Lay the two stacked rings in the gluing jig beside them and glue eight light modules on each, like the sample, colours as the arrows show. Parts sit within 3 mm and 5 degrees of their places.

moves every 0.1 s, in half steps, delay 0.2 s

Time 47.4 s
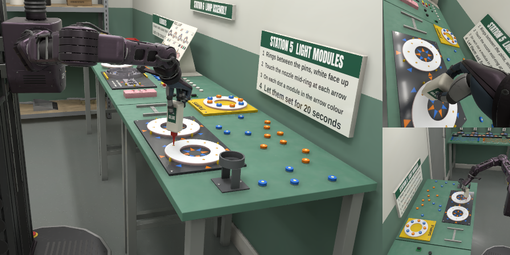C520 R491593558500600500551500586030t513517604i520559605m505560606r491536547l482535543e437536489

R494494437
R496502448
R497510470
R498512491
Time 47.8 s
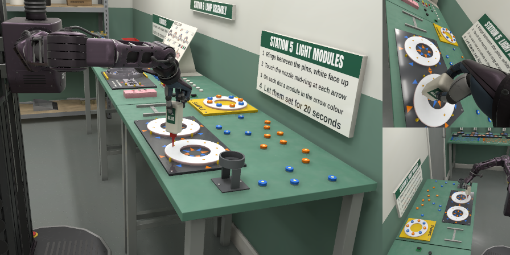C520 R491591549500600500551500586030t513517604i520560605m505560606r491536547l482535543e431539484

R500502498
R505492495
R522486476
R538488460
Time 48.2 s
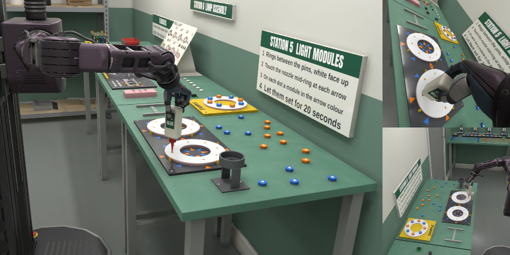C520 R491593545500600500551500586030t513517604i520560605m505560606r491536547l482535543e429541483

R544494455
R536502461
R520510478e505500503
R506510493e505498503
